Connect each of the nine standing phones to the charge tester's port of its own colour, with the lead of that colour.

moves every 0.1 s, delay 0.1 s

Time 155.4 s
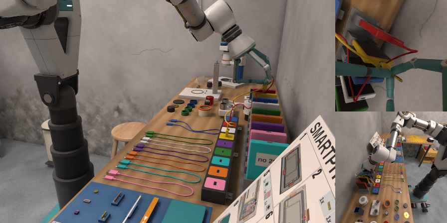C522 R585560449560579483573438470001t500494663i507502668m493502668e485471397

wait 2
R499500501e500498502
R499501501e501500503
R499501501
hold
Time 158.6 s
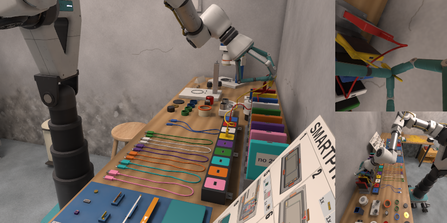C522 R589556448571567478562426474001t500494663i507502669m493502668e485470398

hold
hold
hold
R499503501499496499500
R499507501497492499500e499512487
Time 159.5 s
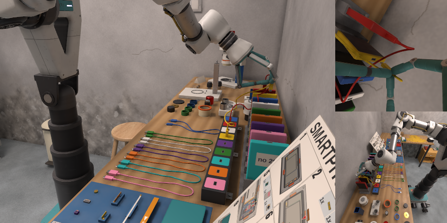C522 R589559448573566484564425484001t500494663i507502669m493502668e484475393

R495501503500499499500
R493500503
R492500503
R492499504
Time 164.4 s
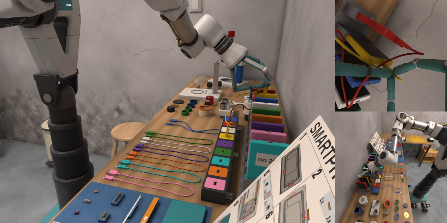C522 R586561449574566484564425484010t500493664i511507668m489507667e484477391

Rt500488506
R495497501t500486506i501500500m499500500
R487489503t500486507e497489498
R475479507500500502500
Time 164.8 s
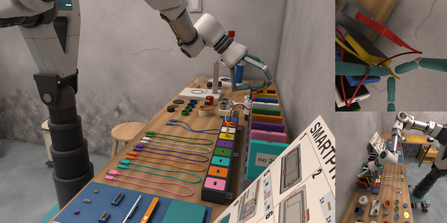C522 R584561449574566484564425484021t500480670i513507668m487507667e484476391

R464468512501500506500t500499500
R457469517502500511500t500506497e489467495
R456478520503500517500t500507497e491469501
R458489522504500521500t500508498i497499500m502499500e494476505
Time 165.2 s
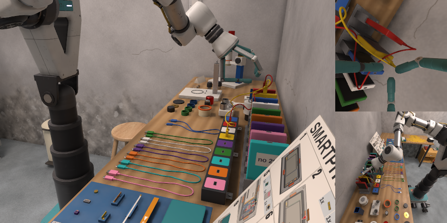C522 R571552453566574486571432482019t500482669i513507668m487508667e481465389

R460495522505500523500t500503498i497498499m503498499e497484507
R460499522505500523500t500509494i489493494m511493494e499490507
R461501522505500523500t500503498i497498498m503498498e501496507
R461505523505500524500t500508497i493496496m507496496e503500509
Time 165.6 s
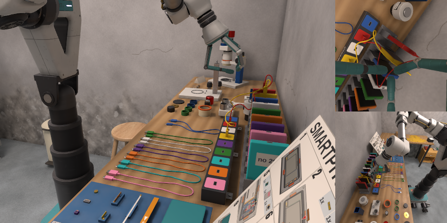C522 R556552461545589491586454479002t500491664i506503664m494503664e480460391

R461511523505500524500t500497504i505504504m495503504e506507510
R460517524505500524500t500497503e508513510
R460523523505500523500m495503503e510519510
R459530523505500523500e511524510
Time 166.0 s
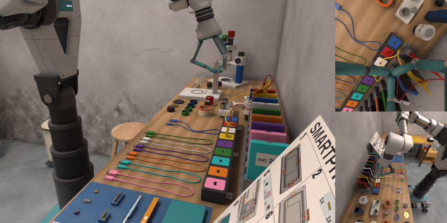C522 R543557468522598496595478477010t500488667i510506667m490505667e482463395

R459537523505500523500
R461542523505500522500
R462546522505499521500
R463548521504500519500
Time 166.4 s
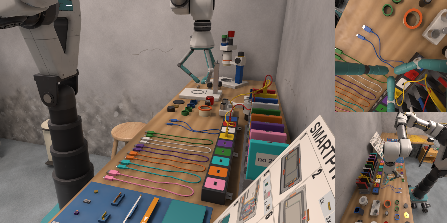C522 R528570475495600502597505477012t500488667i511506668m489506667e486475399

R464550521504500518500e509541513
R467549519504500516500
R472546516503500513500
R479539512502500509500
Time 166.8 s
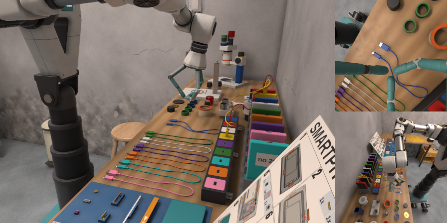C522 R514587482475597506594526478012t500488667i511506668m489506667e489488403

R484530509501500506500
R490521507501500503500
R493514504501500502500
R496508502
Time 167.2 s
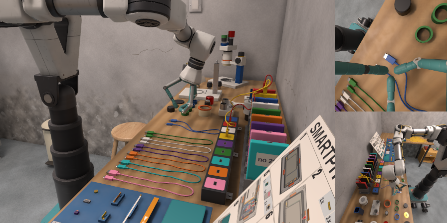C522 R509597485468594508592533478012t500488667i511506668m489506667e489496405

hold
hold
hold
R501510503499501500500
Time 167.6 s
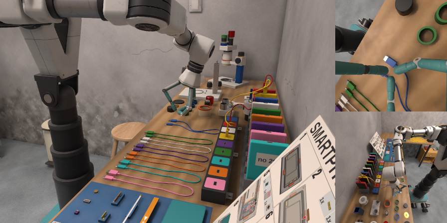C522 R508599485467594508592534479012t500488667i511506668m489506667e489496405

R501519504e501511510
R501524504e501514511
R500521503
R499515502
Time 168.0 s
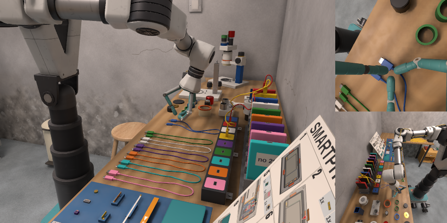C522 R509606486467594508591534478012t500488667i511506668m489506667e489500408

R498509501
R496505501
R496503502500501500500
R496504502
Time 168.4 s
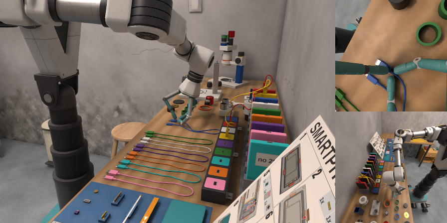C522 R508608486467594508591534477012t500488667i511506668m489506667e489502408

R498506502
R499508501
R499509501
hold
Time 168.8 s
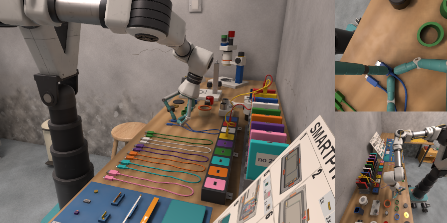C522 R508609487467594509591534477012t500487666i511506667m489506667e489503408

Rt500500502
R499508501m500501501
Rt500500503
hold
Rt500501504
Rt500503502i496498501m504499501
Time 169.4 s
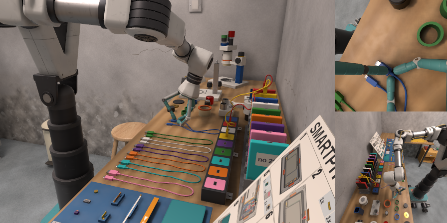C522 R508609487467594509591534477012t500487666i511506667m489505667e489503408

hold
Rt500503501m504498500
Ri499500500m500501500
hold
Ri501500500
hold
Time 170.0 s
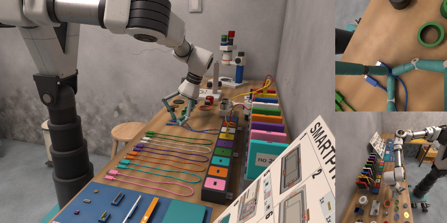C522 R507609487467594509591534477008t500488665i508505667m491505667e489503409

hold
Rt500499501i499499500m501499500
Rt500502500i496497498m504498498
Rt500503499i495497497m505497497
hold
R499505501
R498500501
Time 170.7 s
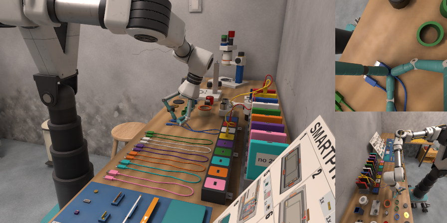C522 R508610487467594508591534477006t500489664i506503666m491503666e489503409

R498498501
R499498501
R499496501
R499493501i495498498m506498498
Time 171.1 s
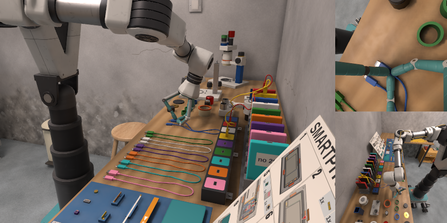C522 R508609487467594508591534477005t500490664i507503666m491504666e489503408

R499489501i495498498
R499485501t500501500i495498498
R499481501t500501500
R499479500i494498497m505498497e501486498
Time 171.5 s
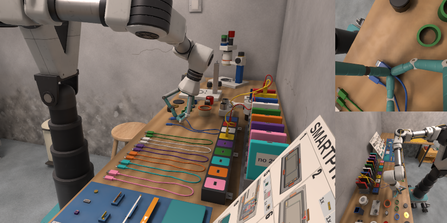C522 R508605487467594508591534477003t500491664i506502667m492503667e489500407

R499477501t500501500m506498497
R499476501
R499480501
hold
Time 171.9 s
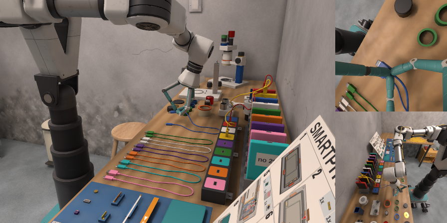C522 R508597486467594508591534477003t500492664i506502667m492503667e489495406

R499495501
hold
hold
hold
R507491499498500495500t500504499i491496495m509497495
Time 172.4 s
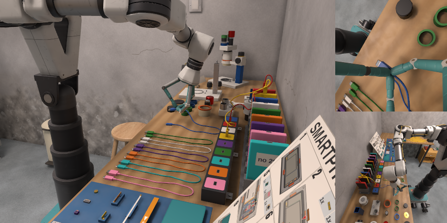C522 R507596486467594508591534477003t500492664i506502667m492503667e489494406

R516483497497500490500t500506498i489495494m511495494
R526475494496501484500i488495493m512495493
R531472492495501481500t500505498i488494493
R533474491494502478500t500504498i487495492m513495493e496464499
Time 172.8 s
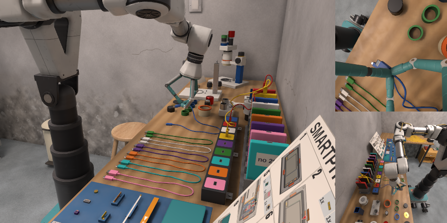C522 R516589484482598505595519475000t500495663i506502667m493502667e489486404

R533479491494502477500
R531484492494502476500
R530489492494501476500
R529492492494501476500
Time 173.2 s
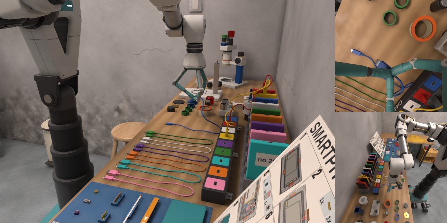C522 R531583480513599497595487473000t500495663i506501667m493502667e488476405

R529494493494501477500
R529495493494502477500
R529497493494502477500e500493510
R530498493494501476500
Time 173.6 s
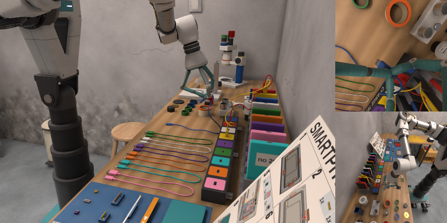C522 R541582477535593490589463472000t500495663i506501667m493502667e487473407

R531500492494501476500
R533502492494501476500
R535505491494501477500e506526507
R534508491495501479500e507536503
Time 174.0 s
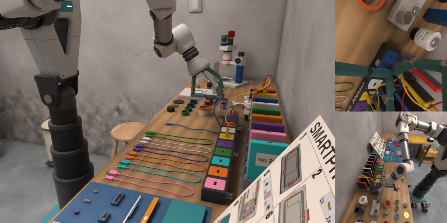C522 R554582473559579483575439475000t500495663i506501667m493502667e489476411

R531511492495501481500e505543498
R524513494496501485500e503545495
R517513496497501489500e501543493
R510511498e500533494
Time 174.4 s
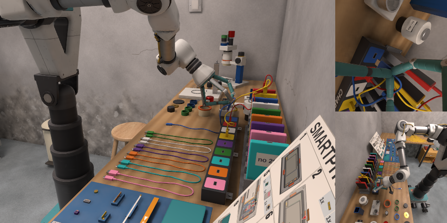C522 R565585470572566479562425477000t500495663i506501667m493502667e490490410

R504509499e499525493
R501505500
hold
hold
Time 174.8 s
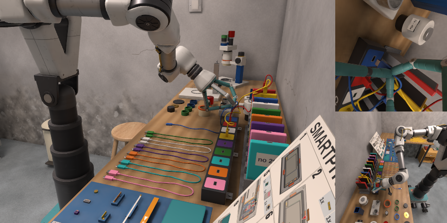C522 R566588470573564478560423478000t500495663i506501667m493502667e490496409

hold
R499504501499501500500
R499508501
R500508501499501501500
R501505500
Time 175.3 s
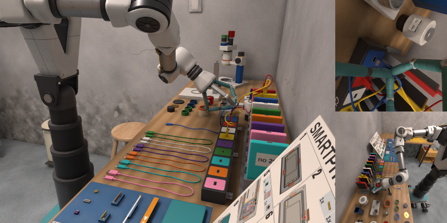C522 R566590470573564477560423478000t500495663i506501667m493502667e490498410

R502503499
R502502498
R501502499
hold
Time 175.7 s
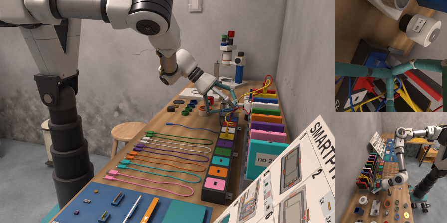C522 R567591469573564476561424478000t500495663i506501667m493502667e490499410

R497501502
R495501503
R493501504
R493501504
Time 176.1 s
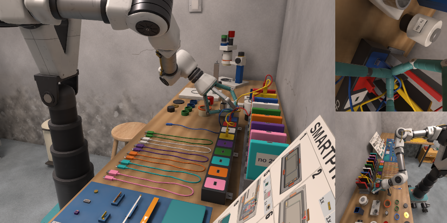C522 R566591469573564477561424478000t500495663i506502667m493502667e490499410

Rt500504499
hold
hold
Ri487494492
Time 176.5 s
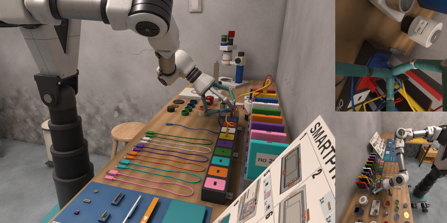C522 R565591470573564477560424478000t500496663i506502667m493502667e490500410

hold
Rt500504498
R498502502t500508495i481491488m518491488
R498504501t500511493i478489485m522489485
R499506501t500512492i477488484m522489484
R499508501t500511493
R499510502
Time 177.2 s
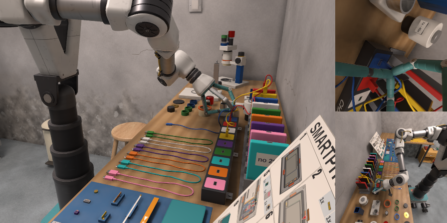C522 R565592470573564477560423478000t500497662i506503667m493503667e490500410

R498511502
R498512501e499515500
R499511501e498518497
R499512501e498519498
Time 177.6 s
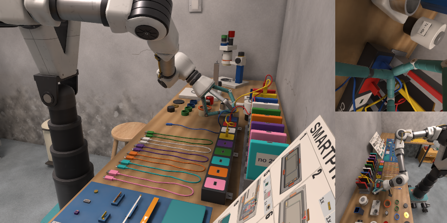C522 R565593470573564476560423478000t500498662i506504667m493504667e490503410

hold
R499511501
hold
Rt500508495
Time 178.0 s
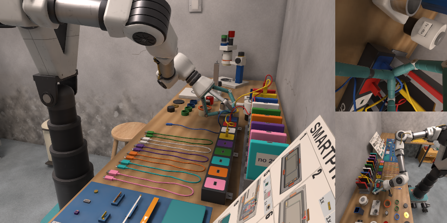C522 R565594470573564477560423477000t500499661i506505667m493505667e489505409

hold
R499509501i478486485m522487485
R499504501t500503498i484489489m516490490
R499499502t500495503i496496497m505497497
R499499502t500488506i505502500m496502500
R499499502i506503501m495503501
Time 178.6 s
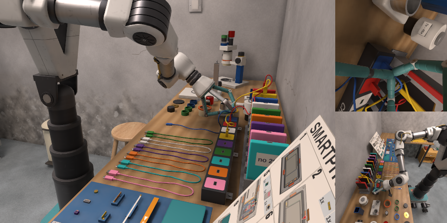C522 R565593470573565477561424478000t500496663i506503667m493504667e489505409

Rt500491504i507504501m495504501
Ri503502501m496503502
Rt500499500m497502501
Ri499500500
